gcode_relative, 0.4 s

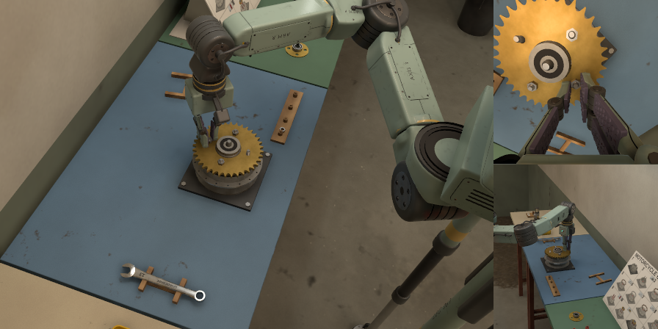R 676 9 107, 0 -1 -100, 65 76 -1, 13. Base. Camera 337 621 903, 23 -57 -79, -89 -46 8

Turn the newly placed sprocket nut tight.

G91 G1 X1.6 Y3.3 Z0.0 A0.0 B-0.1 C42.3 S27.3
